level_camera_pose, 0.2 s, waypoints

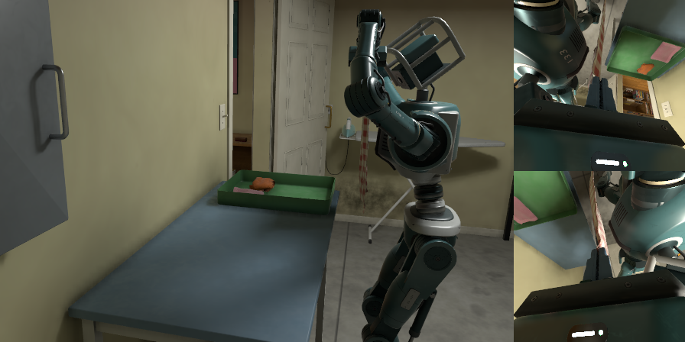R 411 73 1671, -7 88 -46, 97 -3 -22, 2. L 348 70 1420, 13 88 45, -97 2 24, 3. Base. Camera 561, 0 25 97, 100 -2 0
R603518668493588454597497478002 L587518605513588545403502524003 B500500500

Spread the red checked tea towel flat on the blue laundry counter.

R603518667493588453597496478001 L588518604513588545403502524005
